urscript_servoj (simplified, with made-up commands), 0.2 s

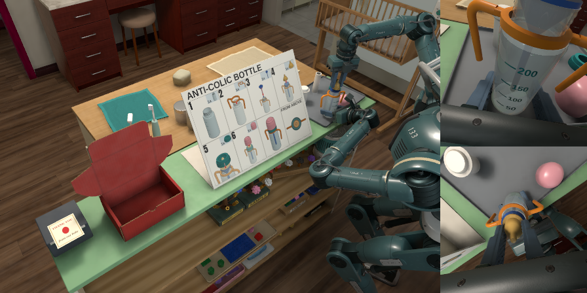R joints 141 34 -120 96 -50 88 -84, 430 -163 161, 1 1 -100, -71 -70 -1, 25. L joints 63 -1 -81 111 2 -88 -110, 435 -166 28, 83 -41 -38, -44 -90 1, 52. Torso joints 246. Base. Camera 210 1079 928, 38 -62 -69, -85 -53 0
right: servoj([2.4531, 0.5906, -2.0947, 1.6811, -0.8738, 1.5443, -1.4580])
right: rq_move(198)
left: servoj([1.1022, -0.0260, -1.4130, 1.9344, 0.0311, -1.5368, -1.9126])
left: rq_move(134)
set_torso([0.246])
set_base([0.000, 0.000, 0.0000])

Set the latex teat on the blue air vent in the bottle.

right: servoj([2.4408, 0.5979, -2.0999, 1.6980, -0.8868, 1.5268, -1.4522])
right: rq_move(203)
left: rq_move(157)
